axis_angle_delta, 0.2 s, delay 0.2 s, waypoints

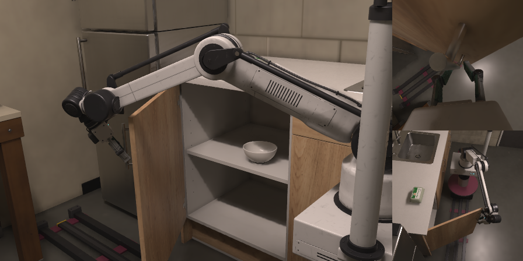R 804 186 197, -25 -47 -85, -88 47 0, 32. Camera -282 979 724, 65 -69 -32, -74 -67 -4

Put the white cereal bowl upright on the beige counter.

position: -0.3 4.2 1.2; rotation: 0.03 0.00 1.00 5.9; gripper: 3.5
